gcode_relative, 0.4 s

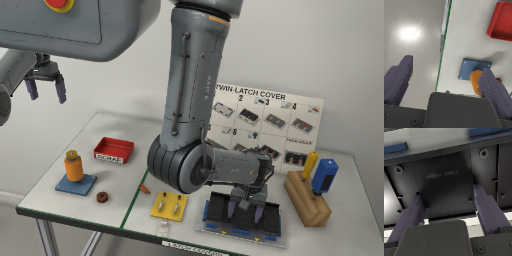R 194 -397 854, 0 0 -100, 1 -100 0, 70. L 360 308 1049, 0 -6 -100, -1 -100 6, 94. Base. Camera -504 -308 1614, 82 11 -56, 19 -98 8

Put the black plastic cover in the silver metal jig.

T1 G91 G1 X0.0 Y-0.2 Z-2.5 A0.0 B0.0 C0.0 S60.0
